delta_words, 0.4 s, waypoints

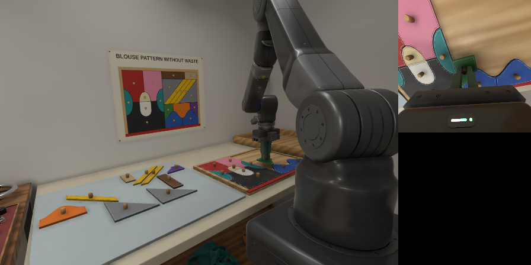R 275 275 847, 0 100 0, 90 0 43, 12. Base. Camera 1128, -1 18 98, 100 4 0

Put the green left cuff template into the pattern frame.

R left 2 near 1 close 12 B500500500
